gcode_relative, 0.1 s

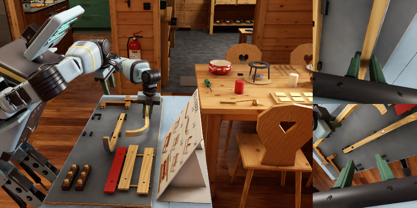R 465 -54 264, 9 24 -97, -28 -92 -26, 46. L 615 71 66, -12 -2 -99, 99 10 -12, 19. Base. Camera 746 -1314 777, -5 91 -42, 100 5 -1

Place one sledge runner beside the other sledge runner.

T1 G91 G1 X-9.4 Y1.2 Z-11.3 A4.4 B-1.6 C-5.8 S46.3
T2 G91 G1 X-18.1 Y-4.4 Z8.8 A-0.5 B3.9 C3.4 S0.0
